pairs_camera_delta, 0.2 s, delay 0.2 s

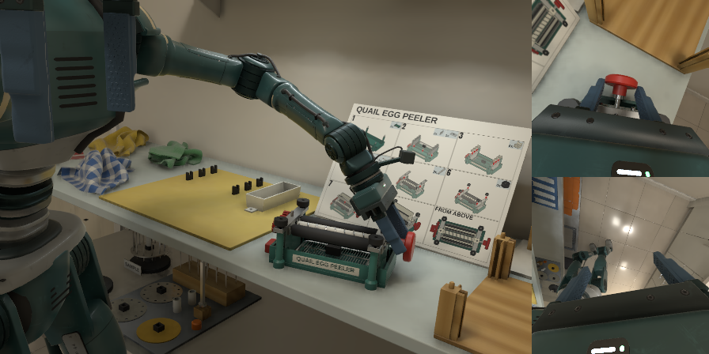R -125 -48 359, -4 96 28, -16 27 -95, 110. L 251 118 966, 50 87 1, -40 24 -88, 54. Base. Camera 1304, 4 -96 -28

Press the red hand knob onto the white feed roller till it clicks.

R: position x=+0 y=+0 z=+0 | L: position x=-2 y=-1 z=+0 rotation rx=-0.1 ry=+0.1 rz=-0.2 grip=-10 | base forward=+0 left=+0 turn_left=+0.0
